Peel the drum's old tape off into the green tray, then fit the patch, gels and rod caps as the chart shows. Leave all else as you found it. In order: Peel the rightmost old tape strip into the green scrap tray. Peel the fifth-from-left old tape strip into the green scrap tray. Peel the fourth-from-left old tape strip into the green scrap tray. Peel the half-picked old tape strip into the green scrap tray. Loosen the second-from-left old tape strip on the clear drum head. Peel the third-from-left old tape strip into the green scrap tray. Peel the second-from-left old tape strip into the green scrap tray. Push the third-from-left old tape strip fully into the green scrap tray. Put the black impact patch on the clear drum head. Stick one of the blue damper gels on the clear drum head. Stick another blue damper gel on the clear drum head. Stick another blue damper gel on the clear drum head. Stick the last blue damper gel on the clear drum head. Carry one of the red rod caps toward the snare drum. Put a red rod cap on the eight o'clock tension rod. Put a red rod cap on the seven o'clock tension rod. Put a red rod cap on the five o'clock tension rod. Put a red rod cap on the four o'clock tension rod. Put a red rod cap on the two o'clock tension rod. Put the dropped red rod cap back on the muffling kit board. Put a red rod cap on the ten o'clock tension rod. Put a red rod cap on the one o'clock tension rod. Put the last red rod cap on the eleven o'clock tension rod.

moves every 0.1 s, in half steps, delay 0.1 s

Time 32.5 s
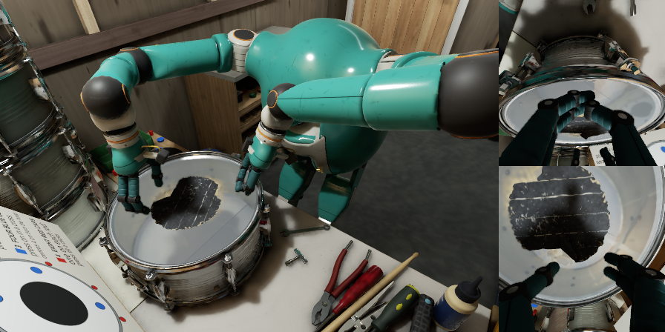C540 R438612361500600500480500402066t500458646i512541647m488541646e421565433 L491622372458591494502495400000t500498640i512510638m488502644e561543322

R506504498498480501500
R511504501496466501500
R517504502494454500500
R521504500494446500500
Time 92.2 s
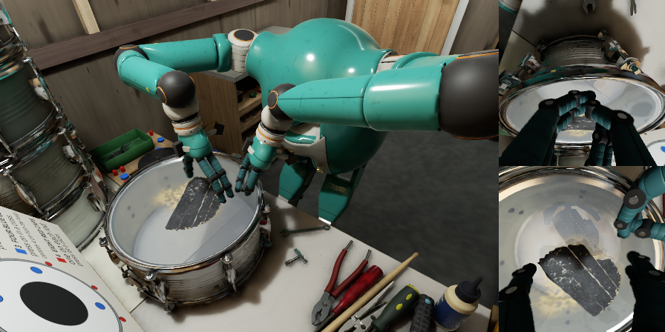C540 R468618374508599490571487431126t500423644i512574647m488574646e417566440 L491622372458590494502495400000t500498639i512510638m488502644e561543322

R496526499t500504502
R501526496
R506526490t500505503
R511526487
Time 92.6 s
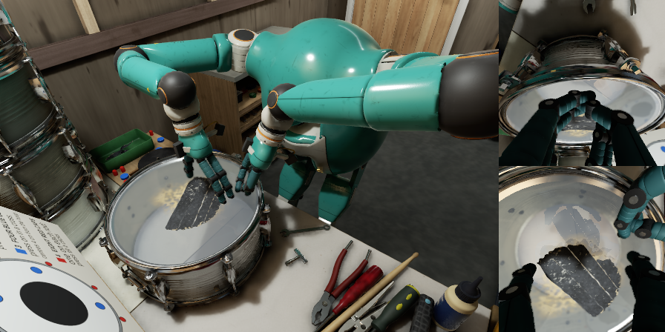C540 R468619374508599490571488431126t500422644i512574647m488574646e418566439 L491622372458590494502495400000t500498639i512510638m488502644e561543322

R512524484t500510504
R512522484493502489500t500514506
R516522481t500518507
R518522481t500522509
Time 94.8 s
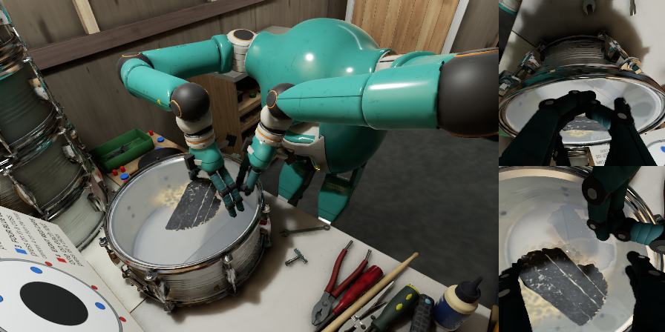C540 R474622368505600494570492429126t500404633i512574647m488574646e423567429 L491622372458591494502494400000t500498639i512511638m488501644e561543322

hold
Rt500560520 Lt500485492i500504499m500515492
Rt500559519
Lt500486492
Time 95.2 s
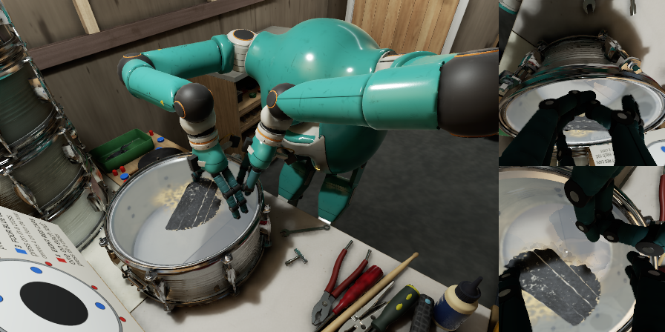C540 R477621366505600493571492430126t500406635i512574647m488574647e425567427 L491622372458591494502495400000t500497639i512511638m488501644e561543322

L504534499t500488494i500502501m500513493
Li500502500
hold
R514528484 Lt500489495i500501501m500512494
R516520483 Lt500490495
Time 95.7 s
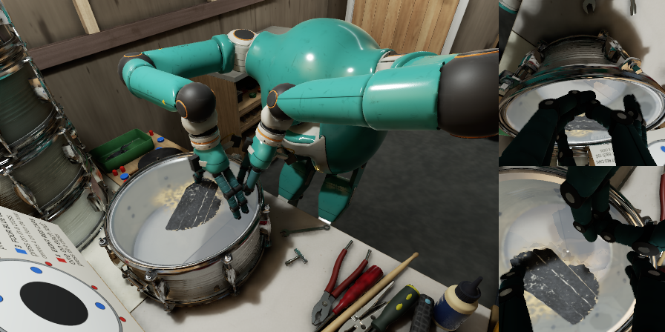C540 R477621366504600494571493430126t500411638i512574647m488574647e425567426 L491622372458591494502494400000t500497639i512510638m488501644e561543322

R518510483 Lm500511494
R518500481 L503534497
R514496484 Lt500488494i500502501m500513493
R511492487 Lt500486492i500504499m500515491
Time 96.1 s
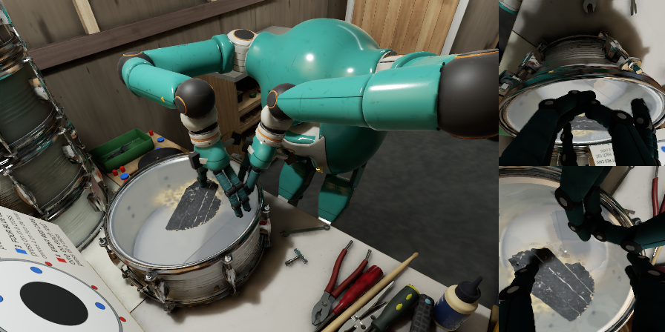C540 R478618364506599492571490430126t500431647i512574647m488574647e425566426 L491622372458591494502495400000t500497639i512510638m488501644e561543322

R506490490t500512502i500497500m500496500 Lt500485492
R496488495493504491500t500483496i500488500m500488500 Lt500485491i500505499m500516491
R487484497496508495500t500472495m500488500 Lt500484490i500506498m500517490
R475488501499514496500t500479495i500490500m500489500
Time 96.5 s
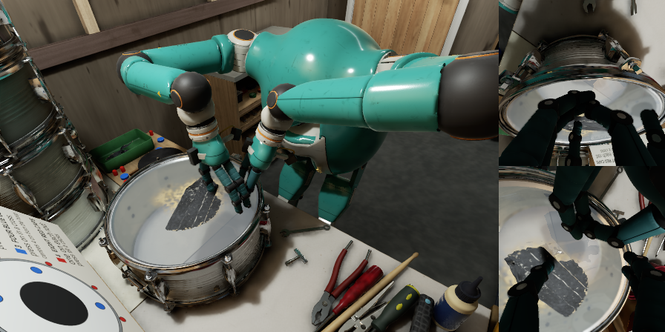C540 R479615363511599488569484429106t500442650i512566647m488565647e424566427 L491622372458591495502495400000t500497639i512510638m488501644e561543322

R465490501499520498500t500490497i500490500m500489500
R461492500500524500500t500496498i500489500m500489500 Lt500485491i500505499m500516491
R463492500500524500500i500490500m500489500
R461492500500524500500i500490500m500489500
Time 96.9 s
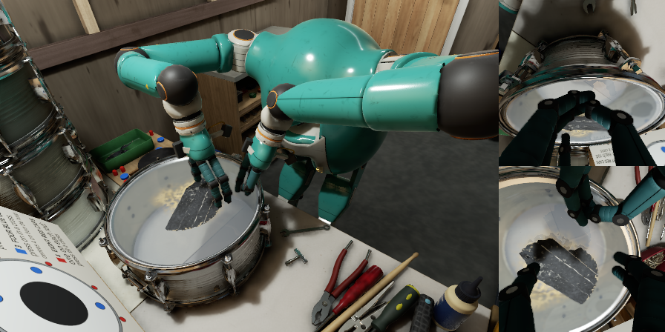C540 R472612364509599486557483420108t500427646i512553647m488552647e422564432 L491622372458591494502495400000t500497639i512510638m488501644e561543322

R461492500500524500500i500489500m500488500 Lt500486492m500515492
R467494501500520500500i500489500m500495500
R475496499502516499500i500496500m500495500
R485498498i500495500m500497500
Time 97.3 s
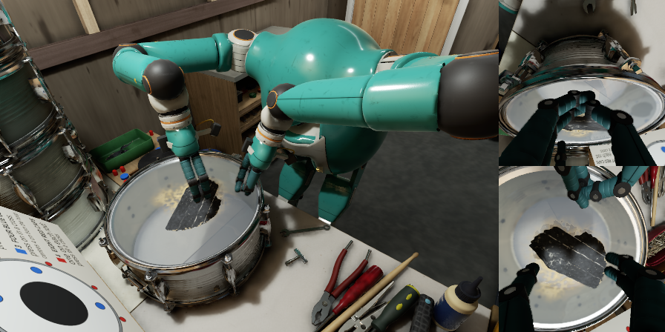C540 R464610364507598484543483411097t500427645i512541647m488542647e419563436 L491622372458591494502495400000t500497639i512510638m488501644e561543322

R493500498500502500500t500513501i500496499m500494499
Rt500509500i500498500m500498500
R499504498t500515500i500499500
Rt500517499
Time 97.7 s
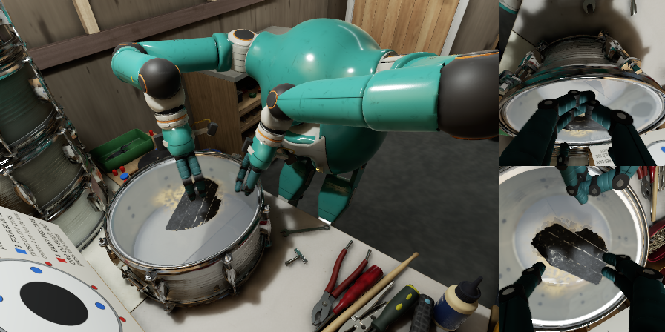C540 R463610364507598484541483410084t500436646i512538647m488538646e419563437 L491622372458591495502495400000t500497639i512510638m488501644e561543322

Rt500518500
Rt500516500
Rt500506499i500495499m500495499
Rt500516498i500486498m500486498
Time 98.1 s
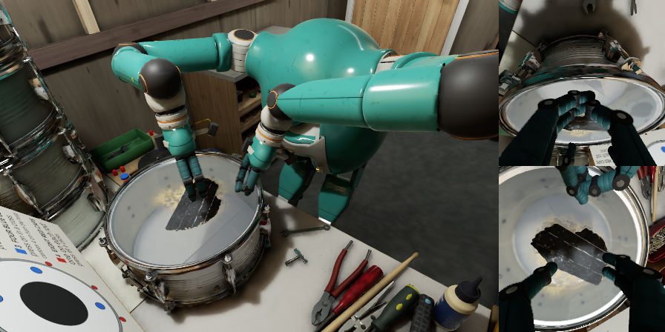C540 R463610364507598484541483410064t500457646i512538647m488538647e419563437 L491622372458591495502495400000t500497639i512510638m488501644e561543322

Rt500503500i500501500m500501500
Rt500501500
R501504502500494500500
R502506508500484500500
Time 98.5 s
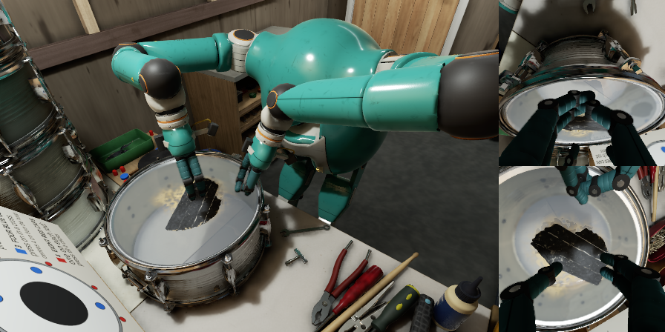C540 R463610365507598484541483411057t500462645i512536647m488536647e419563437 L491622372458591495502495400000t500497639i512510638m488501644e561543322

R504508515500470500500m500501500e493502512
R506510523500460500500e492500517
R508512529500452500500
R510512528500448500500
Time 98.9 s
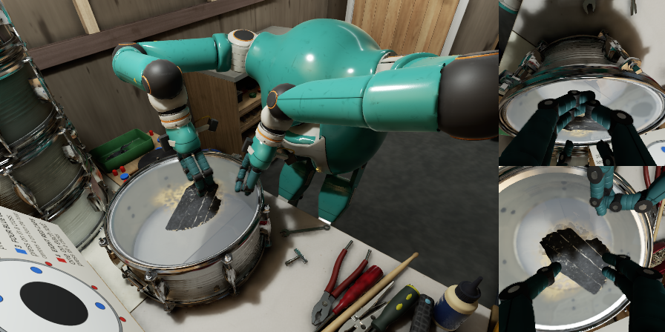C540 R465611369510598486562483424060t500461645i512538647m488538647e418563439 L491622372458591495502495400000t500497639i512510638m488501644e561543322

R509514525502452499500
R505512519502462499500
R503516512502478499500
R502518506500490500500
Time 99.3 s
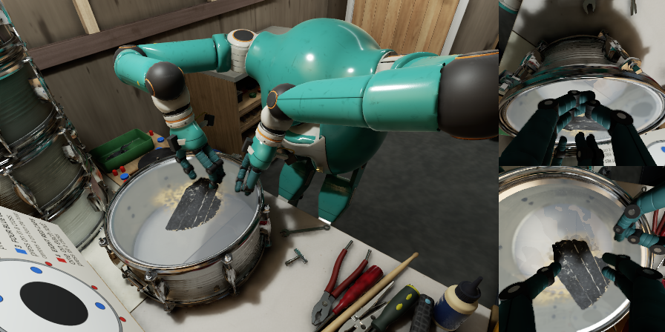C540 R467614375514599490583483447060t500461645i512538647m488538647e416566442 L491622372458591495502495400000t500497639i512510638m488501644e561543322

R500522500500496500500
R498526499
R498528499
R499524498
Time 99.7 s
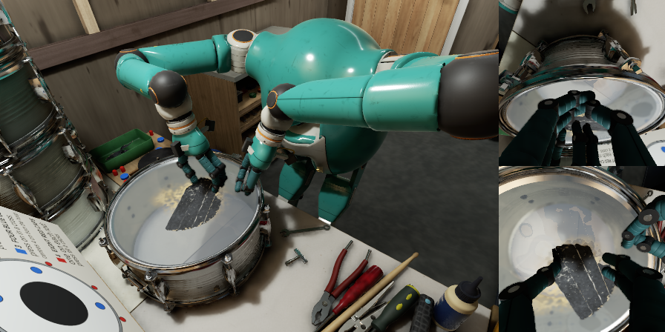C540 R467618375514599491585483450060t500461645i512538647m488538647e416568442 L491622372458591495502495400000t500497639i512510638m488501644e561543322

R499522498
Rt500499501
hold
Rt500498502
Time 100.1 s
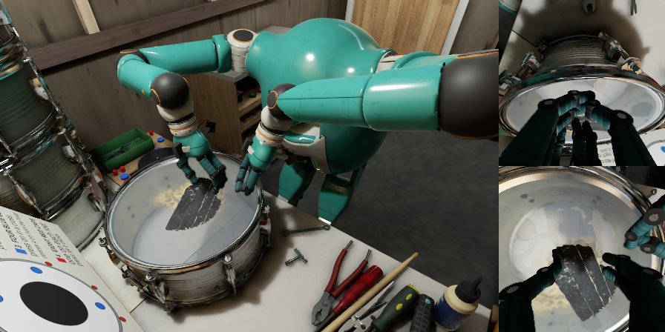C540 R467619376512599491585485450059t500462644i512538647m488538647e416569442 L491622372458591494502495400000t500497639i512510638m488501644e561543322

hold
hold
R499508496t500498502
R498498494
R495490489498504494500t500498502
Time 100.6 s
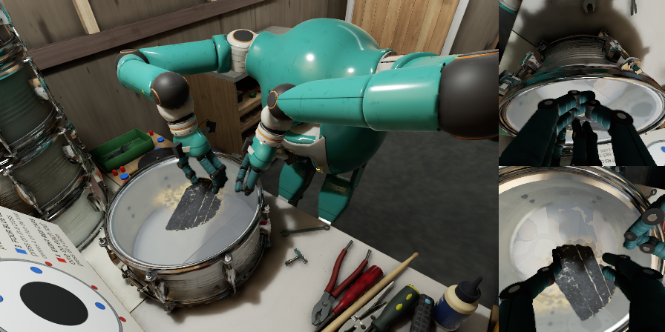C540 R467618375513599492585485450060t500461646i512538647m488538647e416568441 L491622372458591495502495400000t500497639i512510638m488501644e561543322

R491484484499508496500
R489478476499516498500
R487476468499524498500t500501499
R486474464499526498500
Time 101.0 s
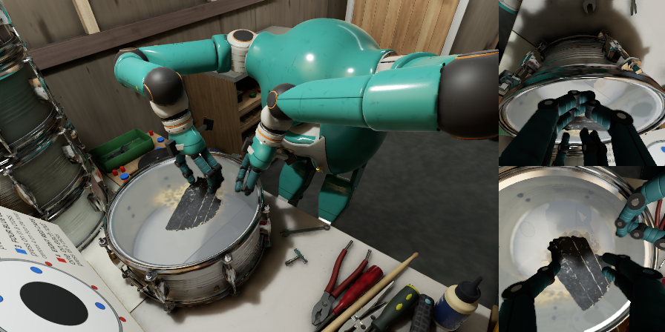C540 R466614372514599490580483442061t500459647i512538647m488538647e417567441 L491622372458591495502495400000t500497639i512510638m488501644e561543322

R486474464500526500500
R486476464500528500500t500501499e510474485
R486476464500528500500e510476485
R487474466500526500500
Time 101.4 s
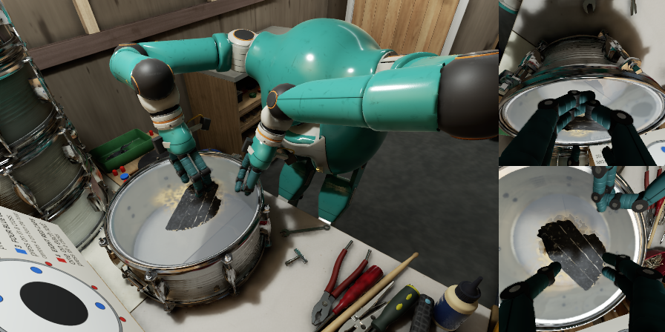C540 R463608364511599487566483427060t500461646i512538647m488538647e419563437 L491622372458591495502495400000t500497639i512510638m488501644e561543322

R487476466500526500500
R487476466500524500500
R487478468500520500500
R487478468498518499500
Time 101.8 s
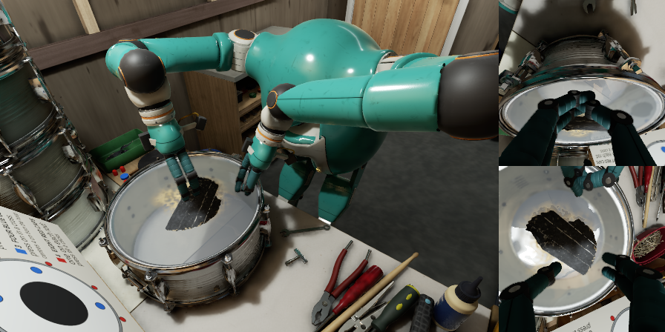C540 R460602357509599485551483416060t500461646i512538647m488538647e422560433 L491622372458591494502495400000t500497639i512510638m488501644e561543322

R487480468496518499500
R487478468496516499500
R487478468498516499500
R487478468498516499500
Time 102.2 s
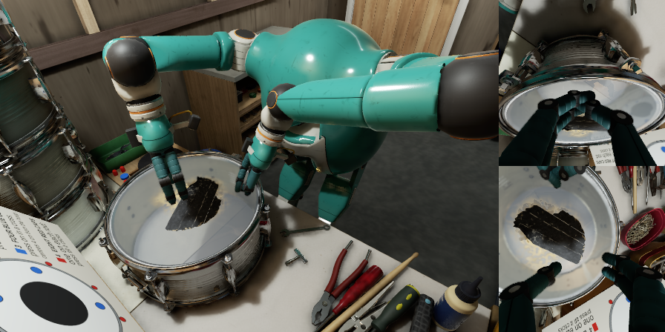C540 R457596350507598481538480410060t500461646i512538647m488538647e425556429 L491622372458591494502495400000t500497639i512510638m488501644e561543322

R487478468498516499500
R487478468498516499500
R488478470498518499500
R486474473496518499500
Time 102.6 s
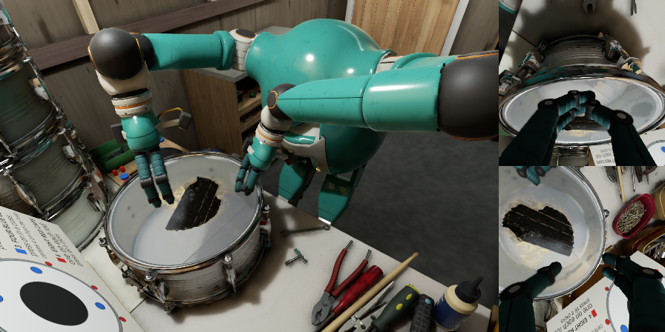C540 R455592344506598479528478406060t500461646i512538647m488538647e427555426 L491622372458591494502495400000t500497639i512510638m488501644e561543322

R483472478496518499500
R481470484498522499500
R481468491500526500500
R479468498500526500500
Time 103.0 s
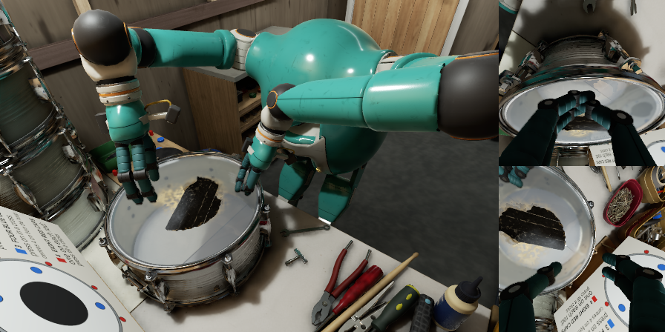C540 R452585340503597476512476404060t500461646i512538647m488538647e430551424 L491622372458591495502495400000t500497639i512510638m488501644e561543322

R478466504500528500500
R477464506500528500500e505470509
R479466508500526500500
R481472507500522500500
